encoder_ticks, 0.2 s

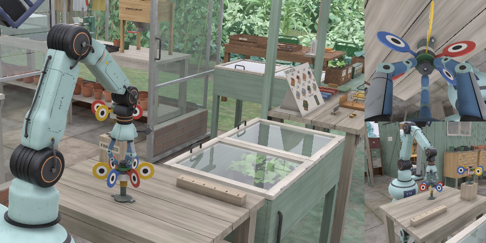R joints -7 7 119 -1 46 167, 380 46 153, 0 0 -100, -93 -36 0, 40, tips 0 -27 146, 24 14 146, -24 14 146. Torso joints 273. Base. Camera -871 -1206 852, 75 59 -29, 63 -78 5
1970,2133,3401,2034,2570,3944,40,0,-27,146,24,14,146,-24,14,146,273,0,0,2048

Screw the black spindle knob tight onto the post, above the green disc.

1970,2133,3401,2034,2570,3943,40,0,-28,146,24,14,146,-25,14,146,273,0,0,2048
